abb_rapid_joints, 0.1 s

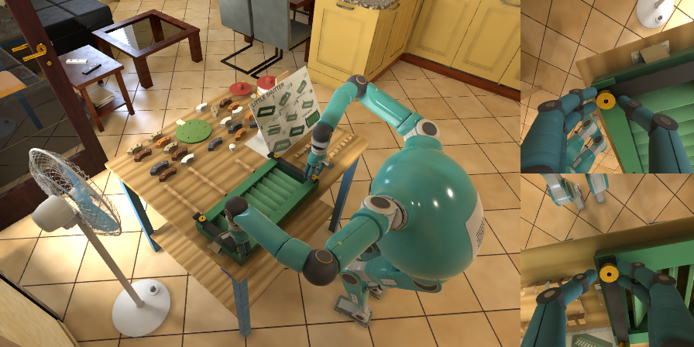R joints 139 36 -86 104 109 -80 20, 396 65 84, 1 0 -100, 23 97 1, 28, tips 0 -23 145, 12 22 147, -12 22 146. L joints 115 112 -85 98 -75 88 -16, 444 514 83, -1 0 -100, 89 -45 -1, 29, tips 0 23 145, 12 -22 147, -12 -23 147. Torso joints 339. Base. Camera 45 954 1122, 39 -55 -74, -82 -58 0
T_ROB_R: MoveAbsJ [138.9,35.6,-85.8,104.4,108.7,-80.1,20.0], vmax, fine, tool0;
T_ROB_R: g_MoveTo 27.9;
T_ROB_R: Set_thumb [0.0,-23.2,145.5];
T_ROB_R: Set_index [11.5,21.8,146.6];
T_ROB_R: Set_middle [-11.5,21.9,146.5];
T_ROB_L: MoveAbsJ [114.8,111.9,-85.3,97.5,-75.0,87.9,-15.6], vmax, fine, tool0;
T_ROB_L: g_MoveTo 28.6;
T_ROB_L: Set_thumb [0.0,23.2,145.5];
T_ROB_L: Set_index [11.5,-22.3,146.6];
T_ROB_L: Set_middle [-11.5,-22.6,146.9];
Set_torso [339.3];
Set_base [0.0,0.0,0.0];

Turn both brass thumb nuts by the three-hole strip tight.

T_ROB_R: MoveAbsJ [136.8,35.5,-83.3,104.2,107.3,-82.2,-6.6], vmax, fine, tool0;
T_ROB_R: g_MoveTo 28.0;
T_ROB_R: Set_thumb [0.0,-22.6,145.4];
T_ROB_R: Set_index [11.5,21.6,146.5];
T_ROB_R: Set_middle [-11.5,21.2,146.6];
T_ROB_L: MoveAbsJ [113.7,111.9,-84.3,97.1,-74.7,87.9,11.5], vmax, fine, tool0;
T_ROB_L: g_MoveTo 28.2;
T_ROB_L: Set_thumb [0.0,23.4,145.5];
T_ROB_L: Set_index [11.5,-22.5,146.5];
T_ROB_L: Set_middle [-11.5,-22.7,146.9];
Set_base [0.2,0.1,0.0];
